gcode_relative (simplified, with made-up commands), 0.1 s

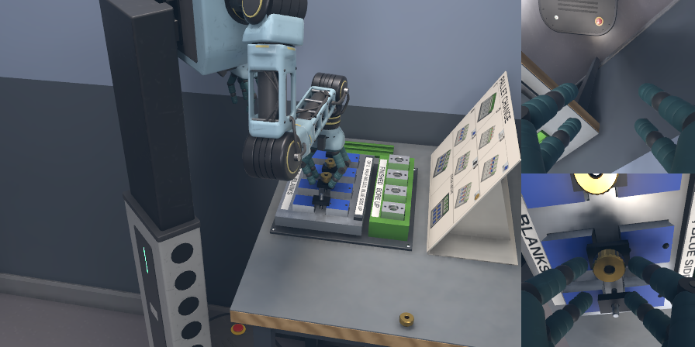R 241 -172 52, -10 -9 -99, 63 -78 1, 34, tips 18 -25 131, 19 25 131, -19 23 131, -19 -23 130. L 242 182 104, 0 0 -100, -7 100 0, 52, tips 19 34 131, 19 -34 131, -19 -34 131, -19 34 131. Base. Camera -548 -1219 922, 42 72 -55, 85 -52 -3

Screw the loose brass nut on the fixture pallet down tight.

T1 G91 G1 X3.3 Y-1.5 Z-0.1 A0.0 B0.0 C11.7 S33.8
T2 G91 G1 X0.0 Y0.0 Z0.0 A0.0 B0.0 C0.0 S51.5
